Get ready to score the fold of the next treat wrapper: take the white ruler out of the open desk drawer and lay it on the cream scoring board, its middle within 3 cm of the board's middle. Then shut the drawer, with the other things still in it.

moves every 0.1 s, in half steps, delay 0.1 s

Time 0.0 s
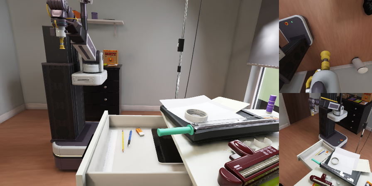C515 R407503441500600500504500400040e406465464

hold
R507506495500502500500
R516514488500508500500
R533528474500514500500
R548542461500522500500
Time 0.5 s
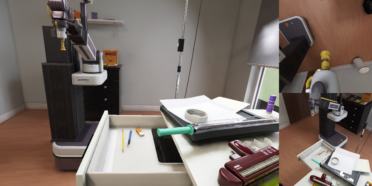C515 R411505439500600500499500400040e409467462

R561554451500528500500
R569560446500532500500
R573564443500532500500
R573566441500532500500
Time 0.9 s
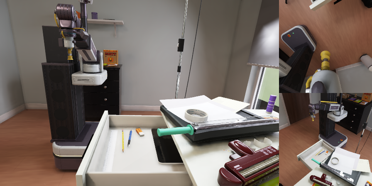C515 R424517428500600500478500402040e420477452

R573564441499534498500
R571562444499534498500
R571562444499534498500
R573566443500532500500
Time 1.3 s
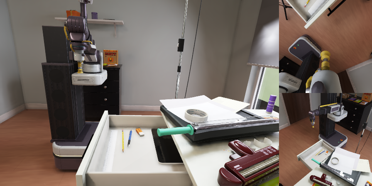C515 R439531416500600500456500410040e433487440

R573564443500532500500
R574564442500534500500
R573562443500534500500
R570564443499532498500
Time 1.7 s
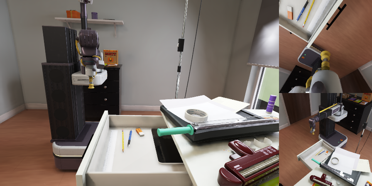C515 R454544405500600501436500423040e447499428

R568570447499532498500
R564576449500532500500
R556584455500532500500
R550592460500534500500
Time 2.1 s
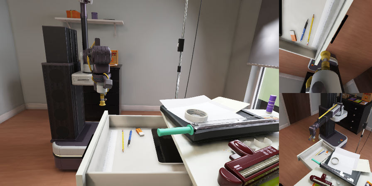C515 R467559394500600500420500440040e459512418

R538598471500534500500
R529604479500532500500
R517600486499530498500
R509594491499528498500
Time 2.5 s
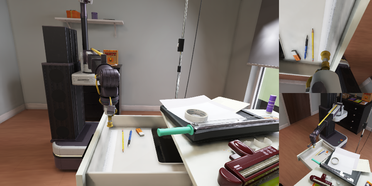C515 R473580389500600500409500460040e464530412

R503572498500522500500
R501552502500516500500
R500530500
R500512500500504500500
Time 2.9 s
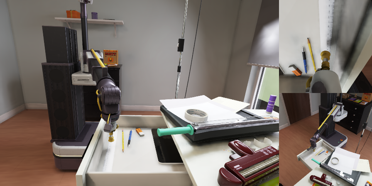C515 R474592389500600500404500471040e465540412

hold
hold
R500498500500500500460
R498502501
R498508501
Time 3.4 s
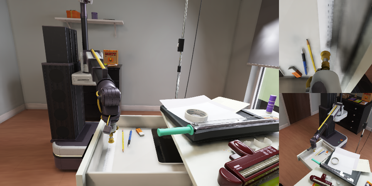C515 R474592389500600500404500472040e465541412

R500512500
R500512500
R500512500
R500512500
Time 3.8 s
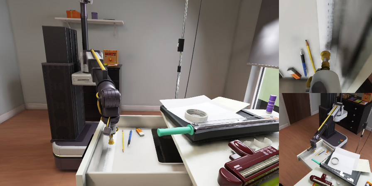C515 R473594389500600500404500472000e465543412

R500512500
R500512500
R500512500
R500512500
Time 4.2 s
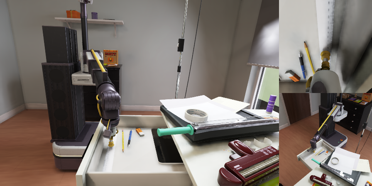C515 R473597389500600500404500472000e465545412

R500512500
R500510500
R500512500
R500512500
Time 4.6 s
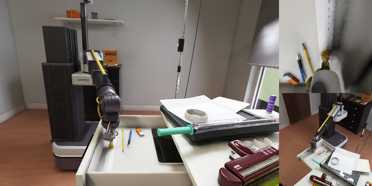C515 R473599389500600500404500472000e465547412

R500512500
R500500500
hold
hold
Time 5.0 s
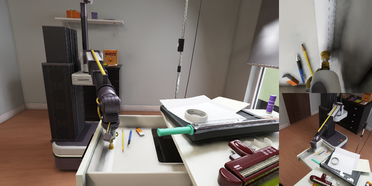C515 R473599389500600500404500472000e465547412

hold
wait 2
R500482500
R500460500
R500428500
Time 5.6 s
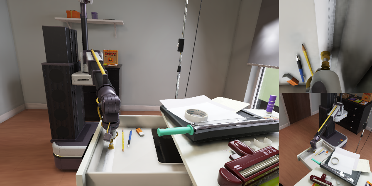C515 R473597389500600500404500472000e465544412

R500406500
R501390502
R502380503
R512382506
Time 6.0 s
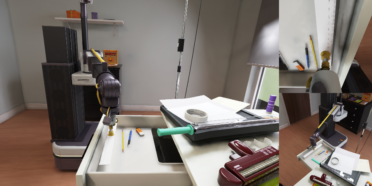C515 R474578389500600500404500472000e465526412

R524382510500498500500
R545390515500496500500
R562402522500494500500
R583420530500494500500
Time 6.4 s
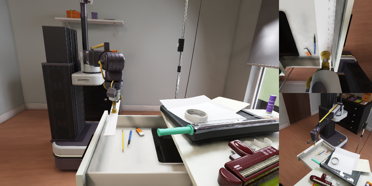C515 R480555391500600500405500470000e472506415

R594438536500494500500
R605456541500492500500
R611472541500492500500
R613486542500492500500
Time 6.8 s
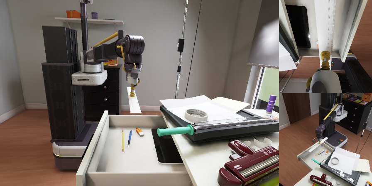C515 R499543399500600500406500465000e490497422

R612494543500494500500
R615500544500492500500
R615500544500492497500
R616502542500492497500
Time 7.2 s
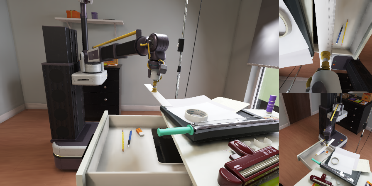C515 R522542408499600500408499460000e511496429

R612500543500494500500
R613500542500494500500
R613500542500494500500
R615500544500492500500
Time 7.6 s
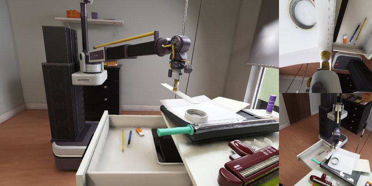C515 R546542416500600500410500456000e532496436

R615500544500492500500
R611498541502492499500
R613498542500492497500
R615500544499492498500
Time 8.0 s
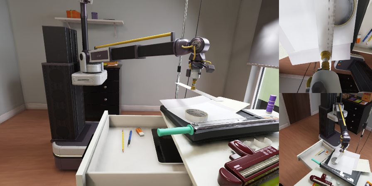C515 R569542425500600500413500451000e553496443

R615500544500494500500
R613504542500494500500
R613508542500494500500
R611520541500494500500
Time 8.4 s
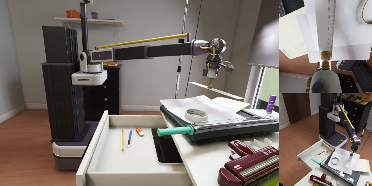C515 R592542434500600500415500447000e575497450

R607532539500494500500
R586554532
R562566525
R533562511
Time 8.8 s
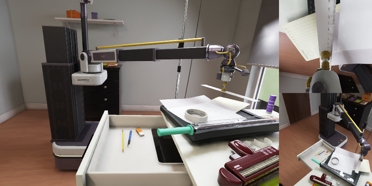C515 R611550441499600499417499444000e592505455

R513546505
R500524500
hold
R500500500
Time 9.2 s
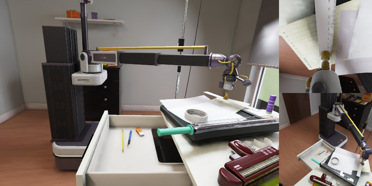C515 R614558442500600499417499444000e593511456

hold
hold
R499502498
R500506497
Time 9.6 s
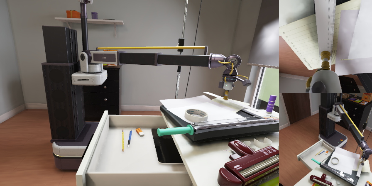C515 R614558442500600499417499444000e594511456

R502510496
R502512496
R500512497
R500510500
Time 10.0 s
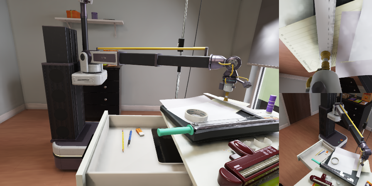C515 R615561441500600499417499444000e594513455

R500508500
R500508500
R500510500
R500510500
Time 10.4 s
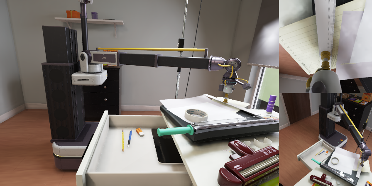C515 R615563441500600499417499444000e594515455

R500510500
R500500500
hold
hold
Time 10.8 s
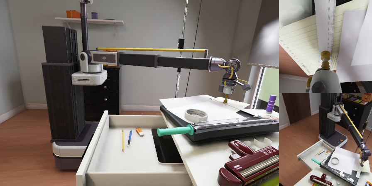C515 R615563441500600499417500444000e594515455

hold
hold
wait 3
R500500500500500500530
hold
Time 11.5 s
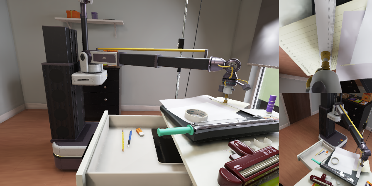C515 R615563441500600499417499444000e594515455

hold
hold
hold
R500496500
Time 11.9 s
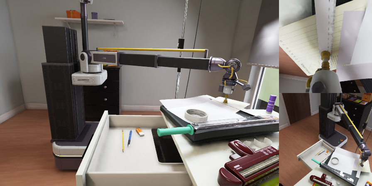C515 R615563441500600499417499444040e594515455

R500492500
R500476500
R497460500
R481436494
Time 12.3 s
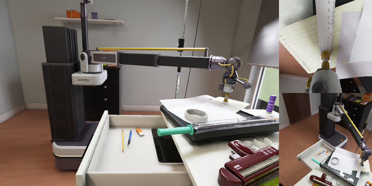C515 R614559441500600499417499444040e594511455

R462420488
R433426479
R410446473
R392472466
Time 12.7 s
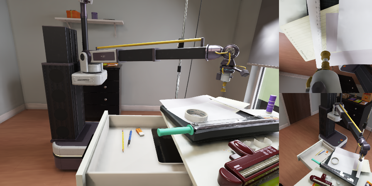C515 R602545437500600499417500444040e582499452

R387488465
R388500464
R390502466500500497500
R390502466500500490500
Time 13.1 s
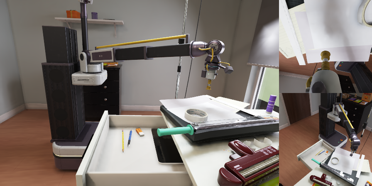C515 R580544430501600500417500444040e560498447

R386504464500500480500
R387504465502500472500
R387504465502500464500
R388504464500500463500
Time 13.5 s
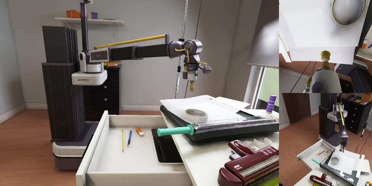C515 R557544423519598501418516445040e530499441

R388504464500500463500
R388504464502500464500
R388504464502500464500
R390504466500500463500
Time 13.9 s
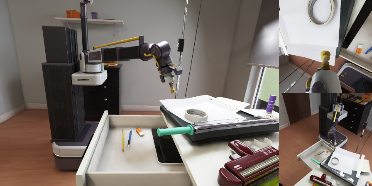C515 R534545416543590502425537445040e499504436

R388504464500500463500
R387502465502500462500
R388504464502500464500
R390504466502500464500
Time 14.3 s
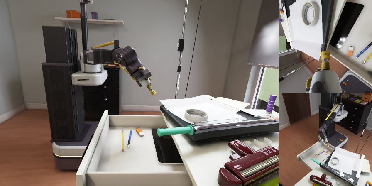C515 R511546409565576502438556445040e469511430

R388504464500500463500
R388504464500500463500
R387506465502500464500
R390504466503500463500
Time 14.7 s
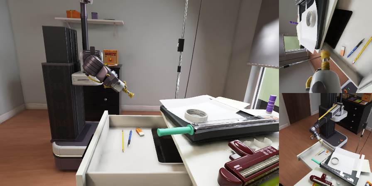C515 R488547401583556503454570446040e442520424

R390506466503500463500
R391510465500500463500
R391518465500500463500
R392532466500500463500
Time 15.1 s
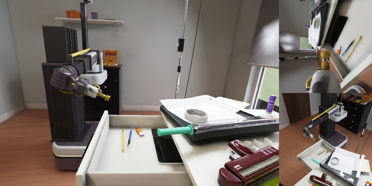C515 R465549394595532503474580447040e417531418

R399548469502500464500
R418570475502500464500
R439590480502500464500
R467606489502500472500
